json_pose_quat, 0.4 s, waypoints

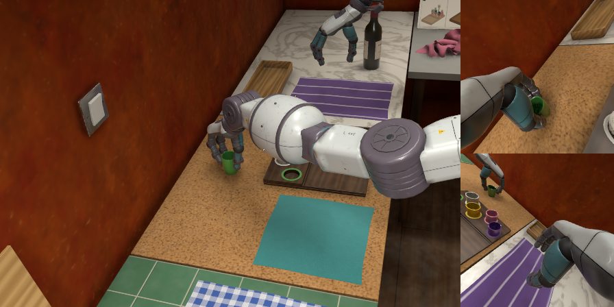R 643 -553 168, 0 1 -100, 99 11 0, 70, tips 21 12 153, 34 103 155, 9 103 154. L 940 -152 46, 1 -1 -100, -79 61 -1, 40, tips 22 -21 153, 33 -84 154, 9 -80 155. Camera 625 1017 916, 21 -79 -58, -98 -18 -10
{"right": {"position": [0.643, -0.553, 0.168], "rotation": [0.002, -0.669, -0.744, -0.004], "gripper": 0.070, "thumb": [0.021, 0.012, 0.153], "index": [0.034, 0.103, 0.155], "middle": [0.009, 0.103, 0.154]}, "left": {"position": [0.940, -0.152, 0.046], "rotation": [0.002, -0.441, 0.897, -0.005], "gripper": 0.040, "thumb": [0.022, -0.021, 0.153], "index": [0.033, -0.084, 0.154], "middle": [0.009, -0.080, 0.155]}}

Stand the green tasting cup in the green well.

{"right": {"position": [0.643, -0.553, 0.169], "rotation": [0.004, -0.666, -0.746, -0.005]}, "left": {"position": [0.918, -0.148, 0.093], "rotation": [-0.004, -0.443, 0.896, -0.009], "gripper": 0.022, "thumb": [0.023, -0.041, 0.150], "index": [0.032, -0.075, 0.153], "middle": [0.009, -0.073, 0.152]}}
